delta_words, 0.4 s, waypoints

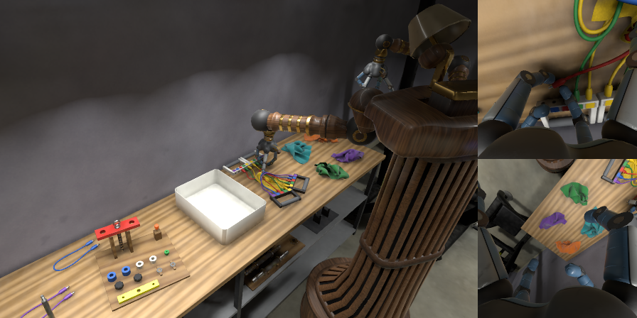R 784 644 1756, 0 100 0, -69 0 72, 163, tips 0 -148 155, 80 0 179, 0 35 132, -80 0 179. L 233 1149 1748, -1 100 0, -19 0 -98, 163, tips 0 148 155, 20 0 179, 0 -34 132, -20 0 179. Base. Camera 1170, 3 54 84, 100 -5 0

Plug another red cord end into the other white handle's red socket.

R right 0 tipaway 0 close 1t500500500i500500500m500500500r500500500 L down 3 cw 1i500500502m500501500r501500500 B500500500
